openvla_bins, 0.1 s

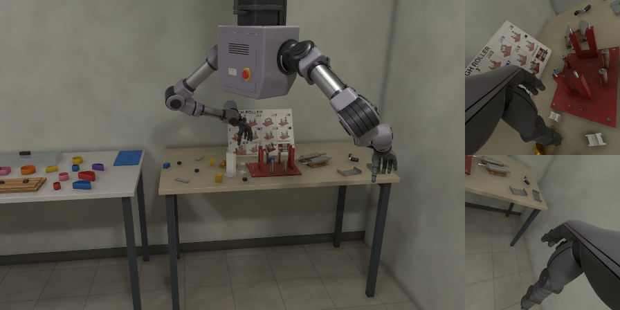R 578 79 1522, 0 94 34, 55 -28 79, 96, tips 15 -12 123, 26 105 124, 5 106 125, -16 106 122, -40 102 103. L 65 -78 2108, 0 94 33, -60 27 -75, 83, tips 15 2 124, 25 -95 126, 5 -96 125, -15 -96 122, -38 -95 107. Base. Camera 822, 0 -94 -34

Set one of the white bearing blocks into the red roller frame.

128 128 128 128 128 128 255 128 128 128 128 128 128 128 128 128 128 128 128 128 128 128 127 137 140 128 106 120 171 128 125 128 128 131 128 128 131 128 128 131 128 128 130 128 128 128 128
